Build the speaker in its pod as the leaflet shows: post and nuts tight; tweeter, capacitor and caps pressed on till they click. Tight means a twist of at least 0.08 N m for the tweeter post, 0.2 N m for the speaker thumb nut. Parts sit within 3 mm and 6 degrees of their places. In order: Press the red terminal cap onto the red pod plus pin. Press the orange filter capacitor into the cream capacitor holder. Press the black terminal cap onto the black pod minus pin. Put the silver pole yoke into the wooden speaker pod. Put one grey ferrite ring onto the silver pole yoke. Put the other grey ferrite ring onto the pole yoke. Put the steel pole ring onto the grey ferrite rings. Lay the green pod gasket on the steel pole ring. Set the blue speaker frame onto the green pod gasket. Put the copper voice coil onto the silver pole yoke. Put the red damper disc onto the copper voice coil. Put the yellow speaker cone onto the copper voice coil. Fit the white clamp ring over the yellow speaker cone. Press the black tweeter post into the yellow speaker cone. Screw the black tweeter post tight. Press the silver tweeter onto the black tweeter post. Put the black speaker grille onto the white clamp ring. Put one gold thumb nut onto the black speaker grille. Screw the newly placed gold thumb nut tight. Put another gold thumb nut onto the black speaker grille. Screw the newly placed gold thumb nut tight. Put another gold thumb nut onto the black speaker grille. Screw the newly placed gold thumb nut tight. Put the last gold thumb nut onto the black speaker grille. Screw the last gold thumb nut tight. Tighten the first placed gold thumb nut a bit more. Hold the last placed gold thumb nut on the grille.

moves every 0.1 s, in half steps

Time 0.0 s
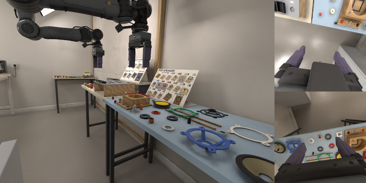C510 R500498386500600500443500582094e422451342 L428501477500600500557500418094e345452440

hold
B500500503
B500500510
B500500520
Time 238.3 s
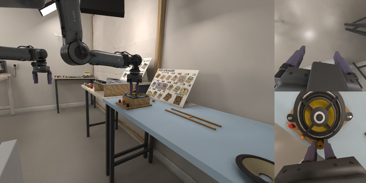C510 R495542451500600500599500488025e432486390 L320535486500600500600500500094e304486397

R502500500500606500500
R502500500500606500500
R502500500500606500500
R502500500500606500500
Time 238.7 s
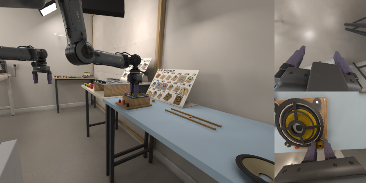C510 R495542451500600500558500419025e437486391 L320535486500600500600500500094e304486397

R502500500500602500510
R502500500500572500508
R502500500500540500500
R502500500500518500500
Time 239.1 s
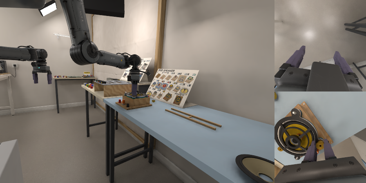C510 R495542451500600500514500401027e441485393 L320535486500600500600500500094e304486397

hold
hold
hold
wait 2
R500500500500454500500
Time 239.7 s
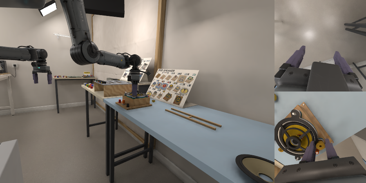C510 R495542451500600500514500401033e441485393 L320535486500600500600500500094e304486397

R498500500500408500500
R498500500500394500500
R500500500500394500500
R500500500500394500500
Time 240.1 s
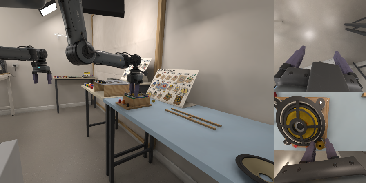C510 R495542451500600500572500431033e437486391 L320535486500600500600500500094e304486397

R500500500500394500500
R500500500500394500500
R500500500502394500500
R500500500502394500500
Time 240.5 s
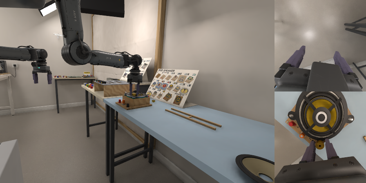C510 R495542451500600500599500517033e433486389 L320535486500600500600500500094e304486397

R500500500500394500500
R500500500500394500500
R500500500502394500500
R500500500502394500500
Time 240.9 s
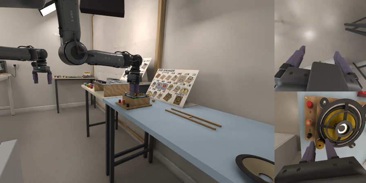C510 R495542451500600500554500584033e429487390 L320535486500600500600500500094e304486397

R500500500500394500500
R500500500500394500500
R500500500500394500500
R500500500500396500500
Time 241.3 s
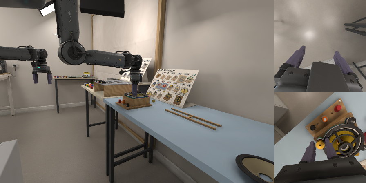C510 R495542451500600500475500597033e428487391 L320535486500600500600500500094e304486397

R500500500500396500500
R500500500500394500500
R500500500500394500500e502498523
R500500502500394500500
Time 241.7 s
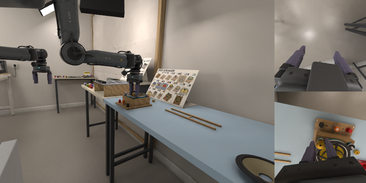C510 R495542451500600500412500548033e427486394 L320535486500600500600500500094e304486397

R500500500500394500500
R500500500500394502500
R500500500500394500500
R500500502500394500500
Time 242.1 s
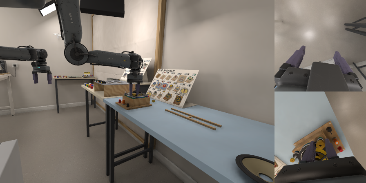C510 R495542451500600500403500477033e429486398 L320535486500600500600500500094e304486397

R500500500500400500467
R500498500500428500500
R500500500500460500500
R500500500500484500500
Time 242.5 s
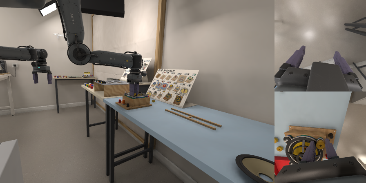C510 R495542451500600500438500422033e431485402 L320535486500600500600500500094e304486397

R500500500
R500500502500500500500
hold
hold
hold
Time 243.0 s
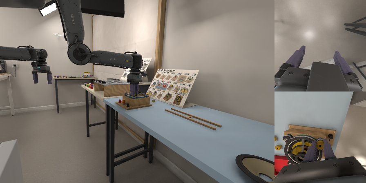C510 R495542451500600500439500421024e431485402 L320535486500600500600500500094e304486397

R500500502500546500500
R500500502500592500500
R502500502500606500500
R502500502500608500500
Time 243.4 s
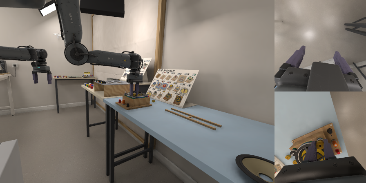C510 R495542451500600500404500474024e429486398 L320535486500600500600500500094e304486397

R502500502500608500500
R502500502500608500500
R502500502500608500500
R502500502500608500500
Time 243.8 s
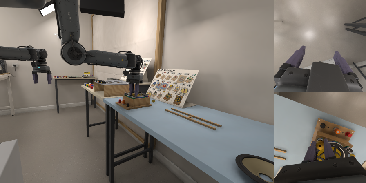C510 R495542451500600500416500554024e428486394 L320535486500600500600500500094e304486397

R502500502500608500500
R502500502500608498500
R502500502500608498500
R504500503500608500500
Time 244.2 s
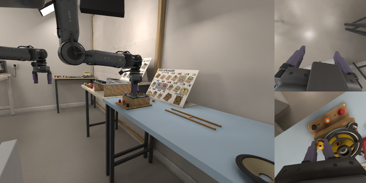C510 R495542451500600500472500596024e427487391 L320535486500600500600500500094e304486397

R504500501500608500500
R504500501500608498500
R504500501500608498500
R504500501500608498500
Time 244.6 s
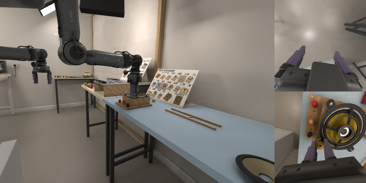C510 R495542451500600500561500580024e429487390 L320535486500600500600500500094e304486397

R502500500500608500500
R502500500500608500500
R502500500498608500500e510500500
R502500500498608500500
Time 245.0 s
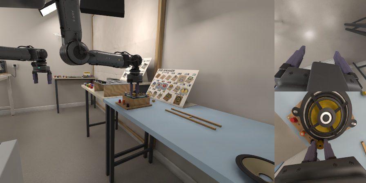C510 R495542451500600500598500519024e431486389 L320535486500600500600500500094e304486397

R502500500500608500500
R502500500500608500500
R502500500500606500500
R502500500500606500500
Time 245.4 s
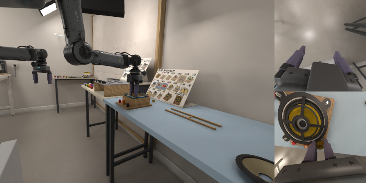C510 R495542451500600500574500433024e435486391 L320535486500600500600500500094e304486397

R502500500500608500500
R502500500500602500510
R502500500500572500509
R502500500500540500500
